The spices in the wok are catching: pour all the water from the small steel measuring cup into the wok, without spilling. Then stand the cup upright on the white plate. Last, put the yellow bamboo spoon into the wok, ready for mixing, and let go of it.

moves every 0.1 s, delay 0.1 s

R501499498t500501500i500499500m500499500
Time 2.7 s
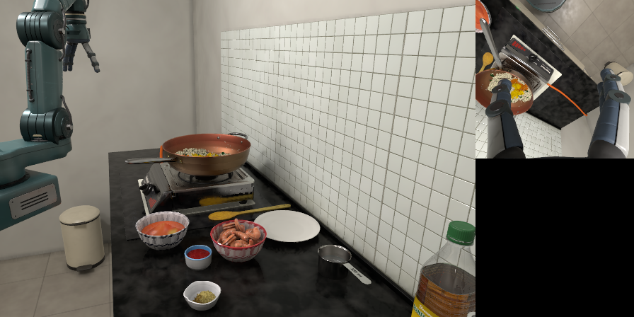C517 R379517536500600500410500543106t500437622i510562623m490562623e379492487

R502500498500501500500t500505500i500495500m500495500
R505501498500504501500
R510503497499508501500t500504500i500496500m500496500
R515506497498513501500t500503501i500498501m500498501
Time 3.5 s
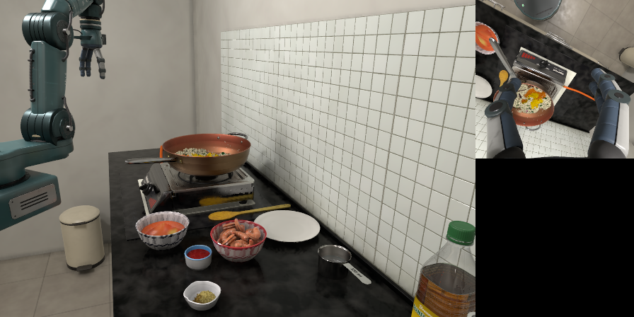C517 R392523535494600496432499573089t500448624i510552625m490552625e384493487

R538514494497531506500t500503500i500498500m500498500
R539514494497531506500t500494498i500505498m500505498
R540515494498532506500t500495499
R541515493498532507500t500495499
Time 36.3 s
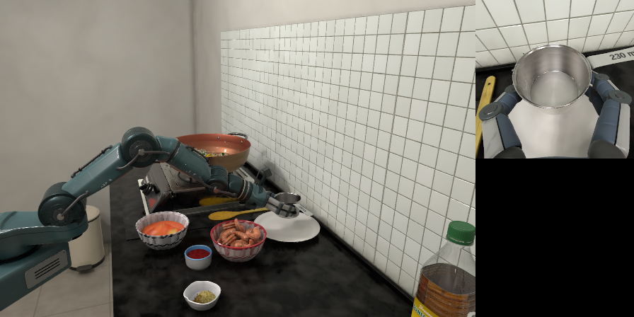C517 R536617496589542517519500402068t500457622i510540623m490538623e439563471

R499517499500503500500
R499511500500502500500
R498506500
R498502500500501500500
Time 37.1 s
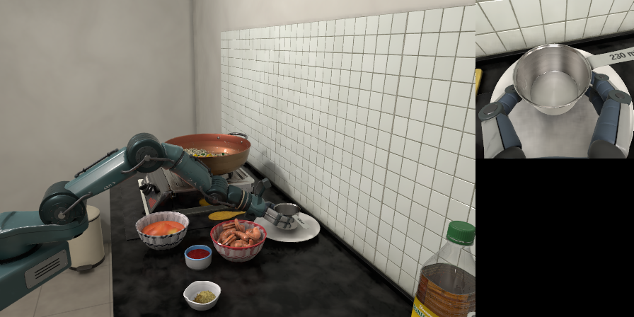C517 R536623496590542513515500401068t500457622i510540623m490538623e440566473

hold
R497498500
hold
hold
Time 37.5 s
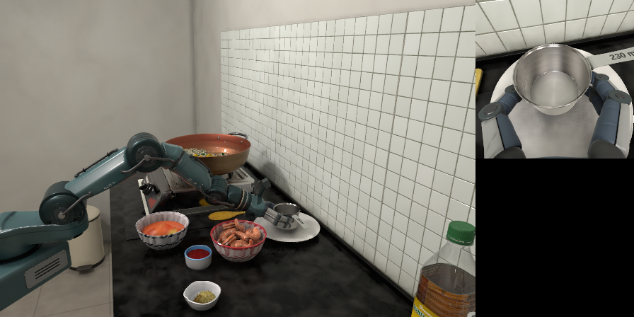C517 R536623496590542513515500401068t500457622i510540623m490538623e440566473

R499498500
hold
hold
hold
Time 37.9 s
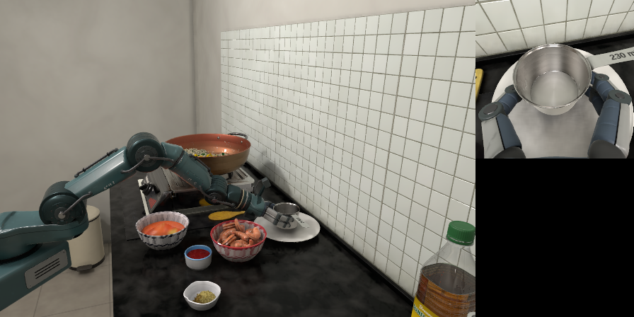C517 R536623496590542513515500401068t500457622i510540623m490538623e440566473

hold
hold
hold
hold
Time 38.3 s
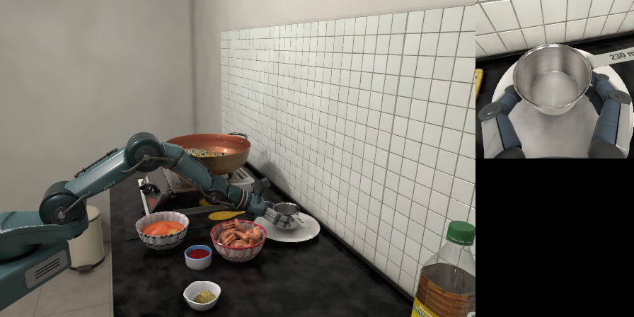C517 R536623496590542513515500401068t500457622i510540623m490538623e440566473

hold
hold
hold
hold
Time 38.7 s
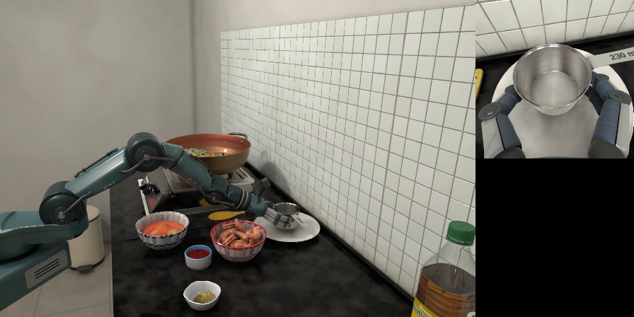C517 R536623496590542513515500401068t500457622i510540623m490538623e440566473

hold
hold
hold
hold
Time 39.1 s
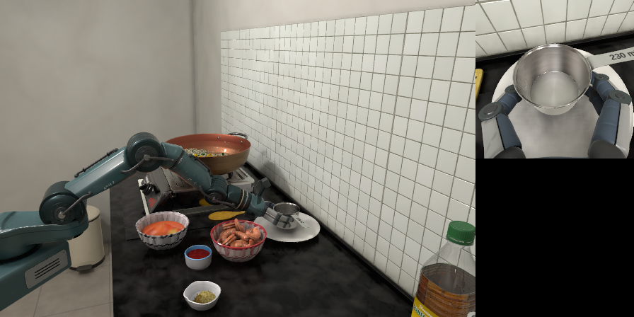C517 R536623496590542513515500401068t500457622i510540623m490538623e440566473

hold
hold
hold
hold
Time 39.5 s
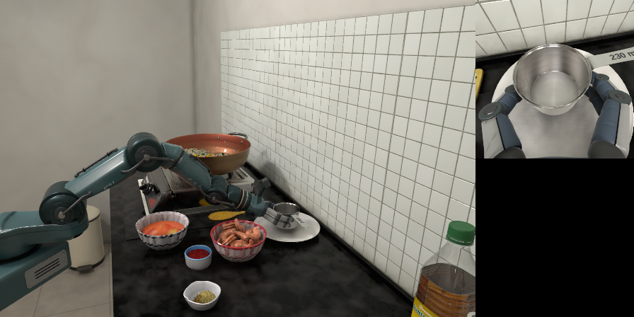C517 R536623496590542513515500401068t500457622i510540623m490538623e440566473

hold
hold
hold
hold
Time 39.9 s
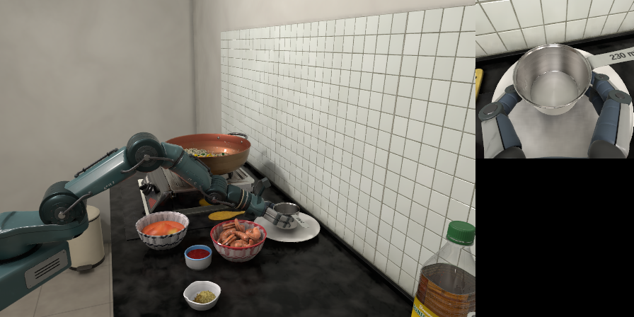C517 R536623496590542513515500401068t500457622i510540623m490538623e440566473

hold
hold
hold
hold
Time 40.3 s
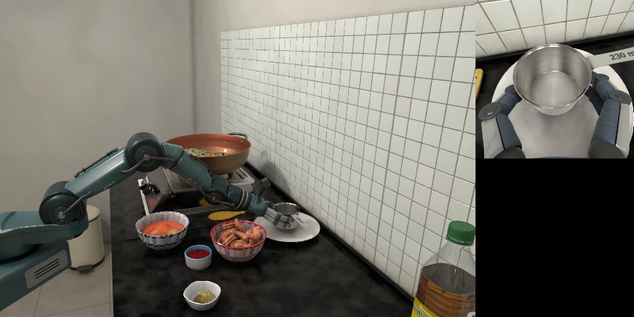C517 R536623496590542513515500401068t500457622i510540623m490538623e440566473

hold
hold
hold
hold
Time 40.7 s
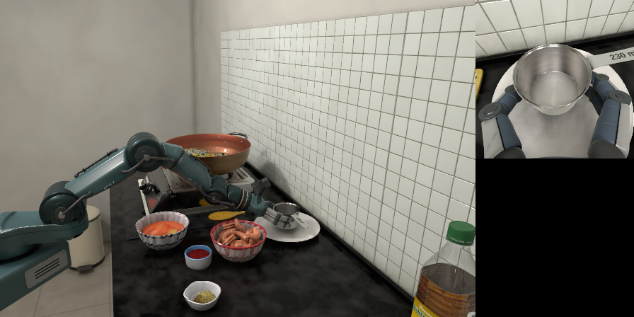C517 R536623496590542513515500401068t500457622i510540623m490538623e440566473

hold
hold
hold
hold
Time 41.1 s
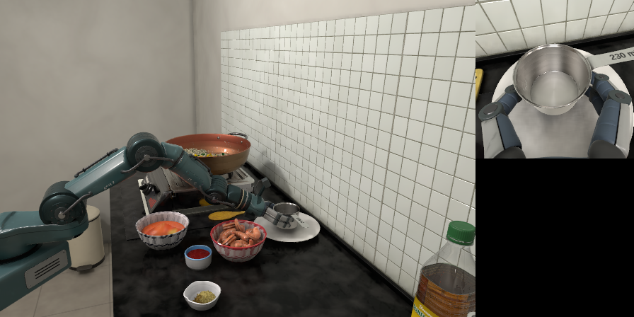C517 R536623496590542513515500401068t500457622i510540623m490538623e440566473

hold
hold
hold
hold
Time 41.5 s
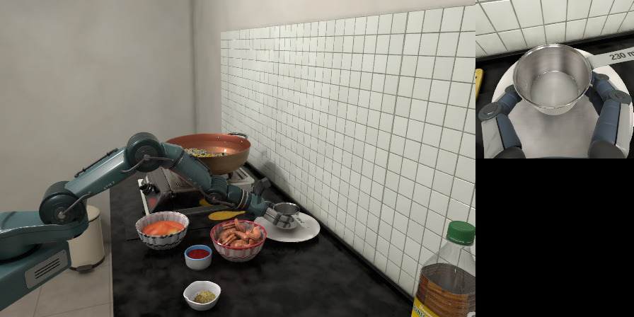C517 R536623496590542513515500401068t500457622i510540623m490538623e440566473

hold
R498500500
R498503500
R498504500
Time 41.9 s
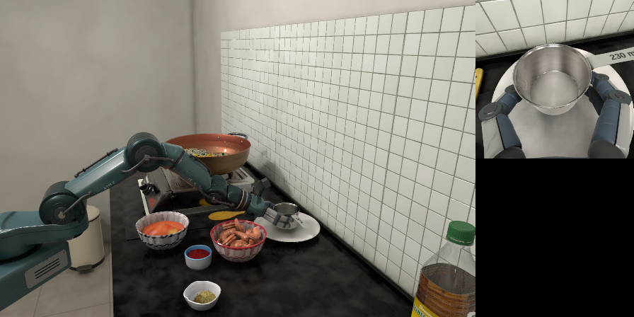C517 R535624497590542513515500401068t500457622i510540623m490538623e440566473

R498504499
R498505499
R499505499
R499504500
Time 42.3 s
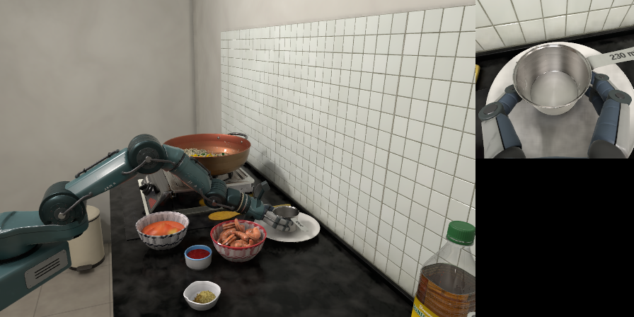C517 R535626496590542513515500401068t500457622i510540623m490538623e441568473

R498504500
R499499500
R499498500
hold
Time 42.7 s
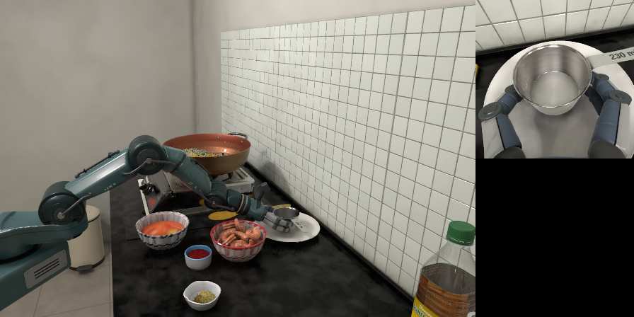C517 R536626496590542513515500401068t500457622i510540623m490538623e441568473

hold
hold
hold
hold
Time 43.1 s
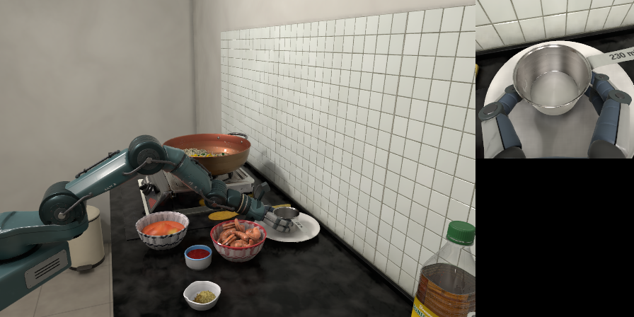C517 R535626496590542513515500401068t500457622i510540623m490538623e441568473

Rt500524498i500481498m500481498
R498499500t500512500i500491500m500491500
Rt500499500i500501500m500501500
Rt500498500i500502500m500502500
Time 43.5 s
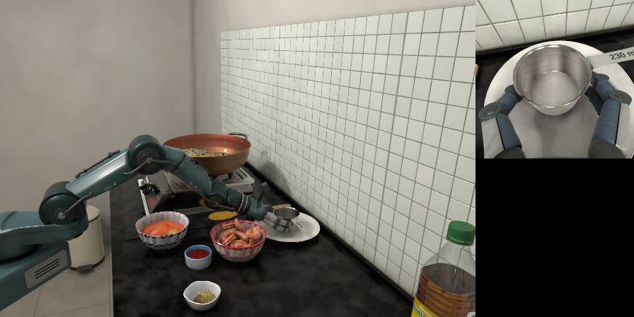C517 R535626496590542513515500401071t500455622i510541623m490539623e441568473

Rt500497500i500503500m500503500
Rt500497500i500503500m500503500
Rt500493500i500508500m500509500
Rt500492500i500510500m500511500
